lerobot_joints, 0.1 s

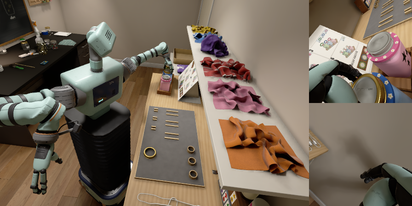R joints 113 117 -85 127 -145 125 -135, 358 -459 322, 0 0 -100, 50 -87 0, 81, tips 13 -10 103, 18 89 104, 3 90 105. L joints -40 56 76 71 139 -121 -27, 80 715 151, 0 0 -100, -97 24 0, 69, tips 13 2 105, 18 -80 106, 3 -80 106. Torso joints 255. Base. Camera 759 -533 852, -42 67 -61, 81 58 7
{"right_j1.pos": 112.6, "right_j2.pos": 116.6, "right_j3.pos": -84.7, "right_j4.pos": 127.3, "right_j5.pos": -145.4, "right_j6.pos": 125.0, "right_j7.pos": -135.5, "right_grip.pos": 100, "right_thumb_x.pos": 12.6, "right_thumb_y.pos": -10.3, "right_thumb_z.pos": 103.3, "right_index_x.pos": 17.8, "right_index_y.pos": 89.0, "right_index_z.pos": 104.3, "right_middle_x.pos": 3.4, "right_middle_y.pos": 89.6, "right_middle_z.pos": 105.3, "left_j1.pos": -39.5, "left_j2.pos": 56.1, "left_j3.pos": 75.8, "left_j4.pos": 70.8, "left_j5.pos": 138.5, "left_j6.pos": -120.6, "left_j7.pos": -27.4, "left_grip.pos": 86, "left_thumb_x.pos": 13.3, "left_thumb_y.pos": 1.8, "left_thumb_z.pos": 104.5, "left_index_x.pos": 18.3, "left_index_y.pos": -80.1, "left_index_z.pos": 105.6, "left_middle_x.pos": 3.2, "left_middle_y.pos": -80.2, "left_middle_z.pos": 105.7, "t1.pos": 254.6, "forward.pos": 0.0, "left.pos": 0.0, "turn_left.pos": 0.0}

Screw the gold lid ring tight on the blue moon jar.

{"right_j1.pos": 112.7, "right_j2.pos": 116.7, "right_j3.pos": -84.5, "right_j4.pos": 127.2, "right_j5.pos": -145.4, "right_j6.pos": 125.3, "right_j7.pos": -135.8, "right_grip.pos": 100, "right_thumb_x.pos": 12.6, "right_thumb_y.pos": -10.3, "right_thumb_z.pos": 103.3, "right_index_x.pos": 17.8, "right_index_y.pos": 89.0, "right_index_z.pos": 104.3, "right_middle_x.pos": 3.4, "right_middle_y.pos": 89.6, "right_middle_z.pos": 105.3, "left_j1.pos": -39.2, "left_j2.pos": 54.5, "left_j3.pos": 77.4, "left_j4.pos": 73.7, "left_j5.pos": 135.2, "left_j6.pos": -118.5, "left_j7.pos": -23.1, "left_grip.pos": 89, "left_thumb_x.pos": 13.3, "left_thumb_y.pos": 2.8, "left_thumb_z.pos": 104.5, "left_index_x.pos": 18.3, "left_index_y.pos": -81.8, "left_index_z.pos": 105.7, "left_middle_x.pos": 3.2, "left_middle_y.pos": -83.2, "left_middle_z.pos": 105.7, "t1.pos": 253.5, "forward.pos": 0.1, "left.pos": -0.1, "turn_left.pos": 0.0}
